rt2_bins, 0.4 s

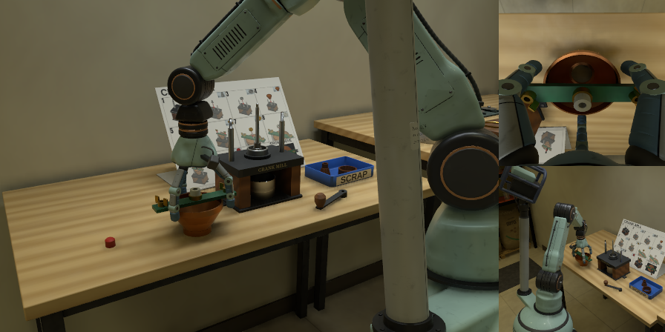R 382 284 67, 1 1 -100, 49 87 1, 128, tips 0 -73 146, 62 36 147, -62 36 147. Base. Camera -423 622 431, 82 -48 -31, -51 -86 -1

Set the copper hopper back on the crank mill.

0 128 128 128 128 128 128 53 128 134 128 122 125 128 133 125 128 128 128 128
